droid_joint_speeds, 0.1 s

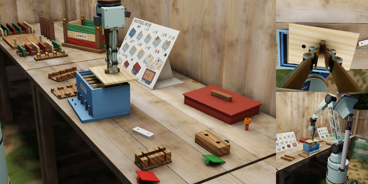R joints 44 14 121 -1 44 -1, 433 -401 188, -1 -2 -100, -68 -74 2, 15. Torso joints 46. Base. Camera -807 -1092 634, 84 39 -37, 42 -91 0

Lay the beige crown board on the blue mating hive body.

[-0.21, -0.06, 0.20, -0.02, -0.15, 0.18, 0.95, 0.000, 0.000, 0.000, 0.00]
